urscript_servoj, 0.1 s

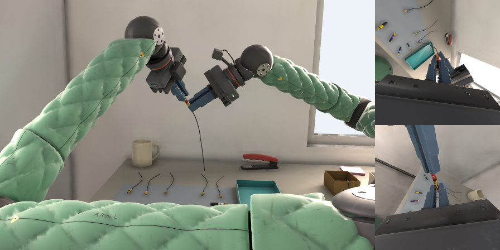R joints 92 43 -67 124 -108 66 0, 698 -1 1076, 57 59 -58, 81 -27 52, 8. L joints 80 39 -47 115 -82 80 89, 691 41 1108, 20 -70 -68, 16 -66 73, 8. Torso joints 448. Camera -58 665 1202, 75 -64 -18, -65 -76 1
servoj([1.6137, 0.7490, -1.1697, 2.1694, -1.8881, 1.1433, 0.0047]) # right
rq_move(237) # right
servoj([1.4050, 0.6810, -0.8123, 2.0002, -1.4337, 1.3908, 1.5606]) # left
rq_move(237) # left
set_torso([0.448])

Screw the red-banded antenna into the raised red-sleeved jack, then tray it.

servoj([1.6172, 0.7406, -1.1572, 2.1129, -1.7177, 1.1524, -0.1205]) # right
rq_move(255) # right
servoj([1.3919, 0.6701, -0.7924, 1.9999, -1.4413, 1.4096, 1.0812]) # left
rq_move(243) # left
